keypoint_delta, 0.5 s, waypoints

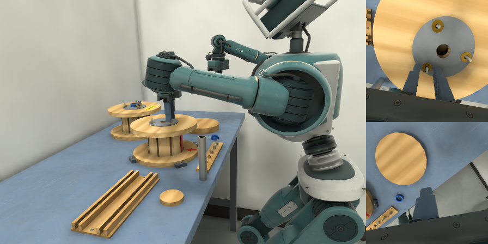R 169 205 1355, 0 100 0, 73 0 68, 0. L -60 262 984, -1 100 0, 32 0 95, 26. Base. Camera 424, -1 28 96, 100 5 0

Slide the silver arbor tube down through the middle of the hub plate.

R500500500500500500500500500 L537481435503499511495500488 B500500500
